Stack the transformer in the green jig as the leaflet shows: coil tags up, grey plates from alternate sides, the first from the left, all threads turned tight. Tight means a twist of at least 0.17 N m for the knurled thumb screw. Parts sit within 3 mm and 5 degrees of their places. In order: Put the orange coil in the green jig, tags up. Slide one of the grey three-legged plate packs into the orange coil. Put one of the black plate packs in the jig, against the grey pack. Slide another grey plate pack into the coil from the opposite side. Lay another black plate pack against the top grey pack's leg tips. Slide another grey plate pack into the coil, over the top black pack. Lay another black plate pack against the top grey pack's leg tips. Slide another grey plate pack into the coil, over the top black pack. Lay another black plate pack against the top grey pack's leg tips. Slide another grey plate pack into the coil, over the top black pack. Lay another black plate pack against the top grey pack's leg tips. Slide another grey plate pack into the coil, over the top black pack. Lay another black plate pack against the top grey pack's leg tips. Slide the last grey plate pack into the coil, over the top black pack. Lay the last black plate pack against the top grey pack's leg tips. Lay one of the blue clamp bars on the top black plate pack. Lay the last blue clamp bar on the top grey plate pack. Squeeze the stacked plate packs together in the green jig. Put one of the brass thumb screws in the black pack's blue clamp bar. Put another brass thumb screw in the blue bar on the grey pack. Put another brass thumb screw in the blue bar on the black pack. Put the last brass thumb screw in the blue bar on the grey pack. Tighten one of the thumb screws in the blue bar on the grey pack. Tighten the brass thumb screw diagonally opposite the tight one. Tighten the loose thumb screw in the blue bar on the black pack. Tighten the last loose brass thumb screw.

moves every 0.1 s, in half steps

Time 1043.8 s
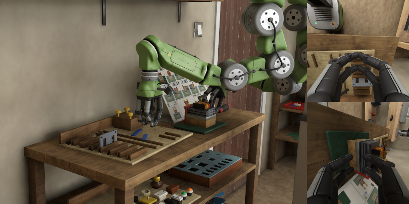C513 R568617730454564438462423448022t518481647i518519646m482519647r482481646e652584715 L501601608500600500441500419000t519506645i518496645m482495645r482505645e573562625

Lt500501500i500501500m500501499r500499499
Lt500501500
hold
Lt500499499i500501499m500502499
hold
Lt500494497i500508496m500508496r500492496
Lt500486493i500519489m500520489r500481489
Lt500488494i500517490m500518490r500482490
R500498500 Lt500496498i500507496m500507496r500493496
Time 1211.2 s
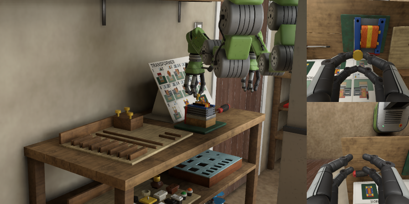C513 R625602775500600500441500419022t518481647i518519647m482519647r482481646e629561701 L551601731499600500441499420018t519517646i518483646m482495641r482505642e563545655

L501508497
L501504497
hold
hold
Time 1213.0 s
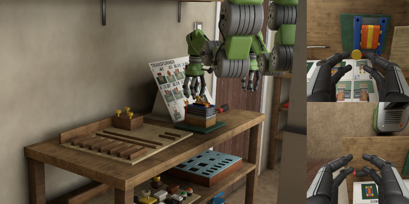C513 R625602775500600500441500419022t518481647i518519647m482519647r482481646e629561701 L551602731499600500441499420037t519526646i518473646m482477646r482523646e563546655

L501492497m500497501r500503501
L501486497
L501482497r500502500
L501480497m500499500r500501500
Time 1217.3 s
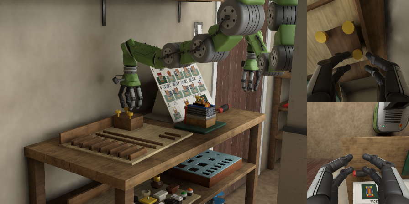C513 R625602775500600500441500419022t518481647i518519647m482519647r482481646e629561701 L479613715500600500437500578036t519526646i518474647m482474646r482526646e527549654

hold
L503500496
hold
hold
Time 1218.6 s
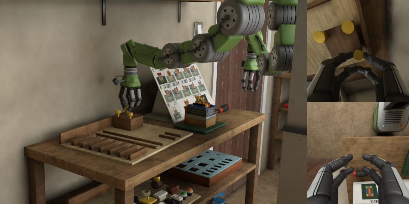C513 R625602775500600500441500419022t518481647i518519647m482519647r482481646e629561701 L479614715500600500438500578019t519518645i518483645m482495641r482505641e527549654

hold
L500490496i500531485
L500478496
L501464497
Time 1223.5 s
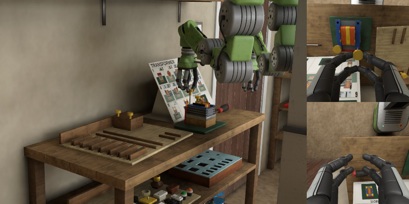C513 R625602775500600500441500419022t518481647i518519647m482519647r482481646e629562701 L542593719500600499440499420018t519517646i518483646m482495642r482505642e560543645

L501510497
L501508497
L500508496
L500510496
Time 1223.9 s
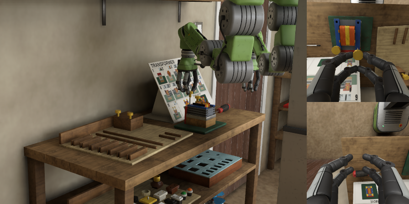C513 R625602775500600500441500419022t518481647i518519647m482519647r482481646e629562701 L542595718500600499440499420018t519517646i518483646m482495642r482505642e560545645

L501510497
L501510497
L501510497
L501510497
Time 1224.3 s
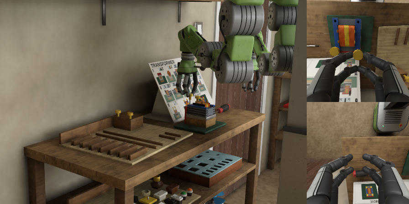C513 R625602775500600500441500419022t518481647i518519647m482519647r482481646e629562701 L542598719500600499440499420018t519517646i518483646m482495642r482505642e560546645

L501508497
L500508496
L500510496
L501510497
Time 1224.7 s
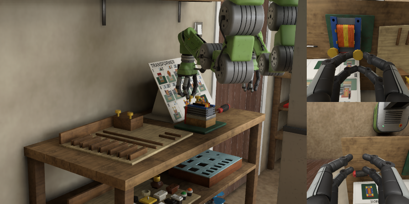C513 R625602775500600500441500419022t518481647i518519647m482519647r482481646e629562701 L542601718500600499440499420018t519517646i518483646m482495642r482505642e560548644

L501508497
L501506497
L501506497
hold
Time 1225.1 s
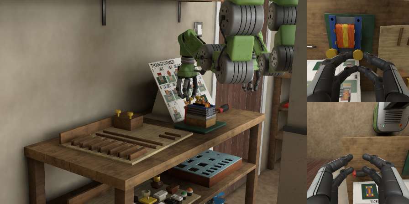C513 R625602775500600500441500419022t518481647i518519647m482519647r482481646e629562701 L542602719500600499440499420018t519517646i518483646m482495642r482505642e560549644

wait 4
Lt500485494i500523490m500513494r500487494
Lt500496499i500507498m500504499r500496499
Lt500501500i500499500m500499500r500501500
Lt500501500i500499500
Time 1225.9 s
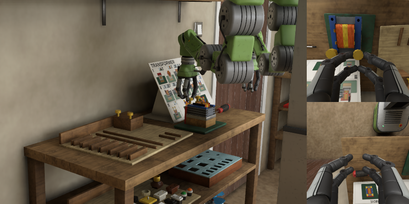C513 R625602775500600500441500419022t518481647i518519647m482519647r482481646e629562701 L542602719500600499440499420022t519519646i518481647m482493643r482507643e560549644

Lt500501499i500499499m500499499r500501499
Lt500502500i500498500m500498500r500502500
Lt500506500i500494500m500490501r500510501
Li500493500m500486503r500514503
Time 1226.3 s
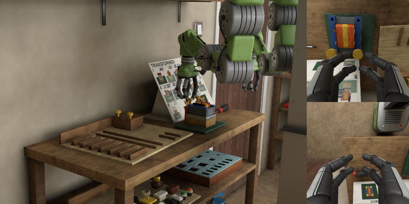C513 R625602775500600500441500419022t518481647i518519647m482519647r482481646e629562701 L542602719500600499440499420031t519523646i518477646m482487643r482513643e560549644

Li500496500m500486503r500514503
hold
Lm500494501r500506501
L501494497m500497501r500503501
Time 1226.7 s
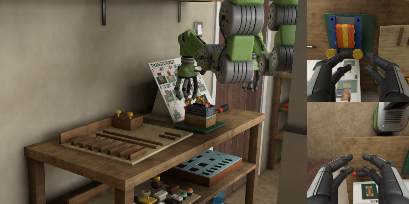C513 R625602775500600500441500419022t518481647i518519647m482519647r482481646e629562701 L542602719500600499440499420036t519526646i518474646m482476646r482524646e560549644

L501488497m500498501r500502501
L501482497
L498480496
L498480496
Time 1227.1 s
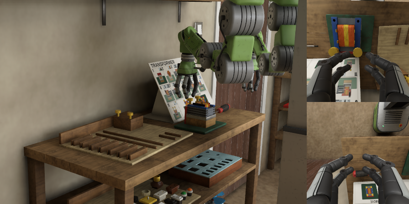C513 R625602775500600500441500419022t518481647i518519647m482519647r482481646e629562701 L541599719500600499440499420036t519526646i518474646m482474646r482526646e560547645

L501486497
L501492497
L501496497
hold
hold
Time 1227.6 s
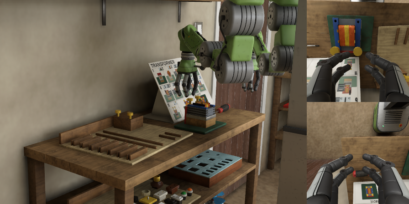C513 R625602775500600500441500419022t518481647i518519647m482519647r482481646e629562701 L542597719500600499440500420036t519526646i518474646m482474646r482526647e560546645

hold
L495492494501508502500
L486486489501520502500
L469484482500536500500
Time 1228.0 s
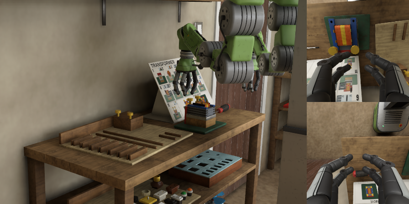C513 R625602775500600500441500419022t518481647i518519647m482519647r482481646e629562701 L539596717499600500432499427036t519526646i518474646m482474646r482526647e560546644

L453484475499552498500
L438488467499564498500
L427494463502572499500
L422500461500578500500
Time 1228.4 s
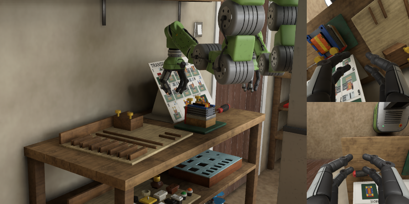C513 R625602775500600500441500419022t518481647i518519647m482519647r482481646e629562701 L525594711500600500405500469036t519526646i518474646m482474646r482526647e555548641

L421506460500578500500
L422510461500578500500
L422512461501578502500
L422514461501578502500
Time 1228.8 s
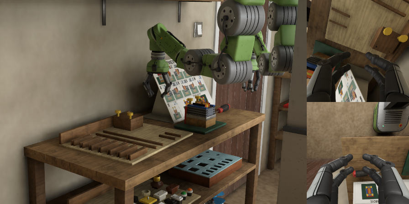C513 R625602775500600500441500419022t518481647i518519647m482519647r482481646e629562701 L507596703501600500404501528036t519526646i518474646m482474646r482526647e547553639

L424518461501578502500
L426524461501578502500
L429530462500576500500
L439532468500568500500
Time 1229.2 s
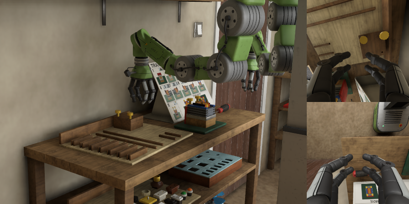C513 R625602775500600500441500419022t518481647i518519647m482519647r482481646e629562701 L491602695502600500435501576036t519526646i518474646m482474646r482526647e539558638

L453530475501558502500
L470526482501542502500
L484518490501526502500
L495508494501512502500
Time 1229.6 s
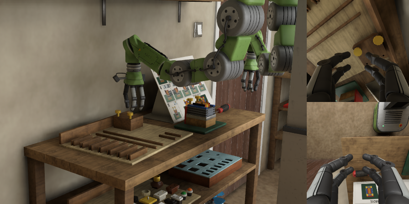C513 R625602775500600500441500419022t518481647i518519647m482519647r482481646e629562701 L484608692501600500459501591036t519526646i518474646m482474646r482526647e535562637

hold
hold
hold
hold
L501502497
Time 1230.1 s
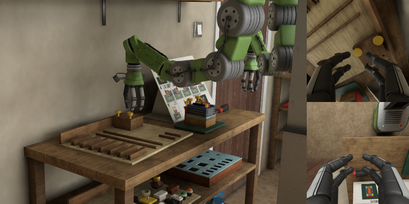C513 R625602775500600500441500419022t518481647i518519647m482519647r482481646e629562701 L484608692501600500460501591036t519526646i518474646m482474646r482526647e535563637

L502506499
L504512498501502502500
L504516498
L503520496
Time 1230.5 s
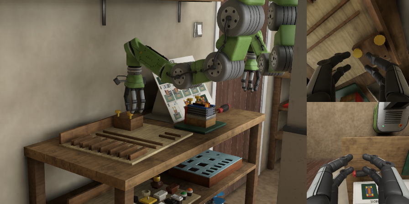C513 R625602775500600500441500419022t518481647i518519647m482519647r482481646e629562701 L485611692500600500460500592036t519526646i518474646m482474646r482526647e536565636

L503518496
L501514497
L501508497
L501502497
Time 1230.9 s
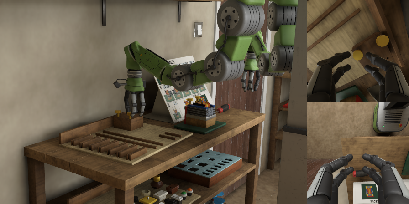C513 R625602775500600500441500419022t518481647i518519647m482519647r482481646e629562701 L485614692500600500460500592036t519526646i518474646m482474646r482526647e536566636

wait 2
Lt500498500i500502500m500503500r500497500
Lt500492500i500508500m500508500r500492500
Lt500494500i500505500m500505500r500495500
Lt500494498i500509497m500509497r500491497
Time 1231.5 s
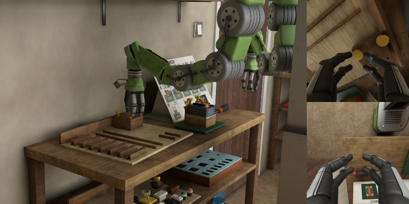C513 R625602775500600500441500419022t518481647i518519647m482519647r482481646e629562701 L485614692500600500460500592025t519520646i518479646m482480647r482520647e536566636

Lt500499500i500501500m500502500r500498500
Lt500501501i500499501m500503501r500497501
Lt500502501i500498501r500498501
Lt500497499i500505499m500504499r500496499
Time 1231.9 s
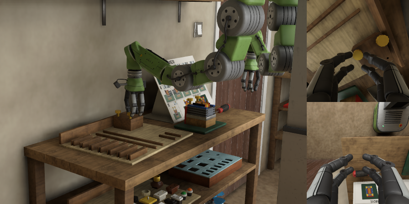C513 R625602775500600500441500419022t518481647i518519647m482519647r482481646e629562701 L485614692500600500460500592025t519520647i518479647m482483647r482516647e536566636

Lt500487495i500518493m500516493r500484493
Lt500479492i500529487m500526487r500474487
Lt500478490i500531485m500525486r500475486
Lt500478490m500520489r500481489
Li500531485
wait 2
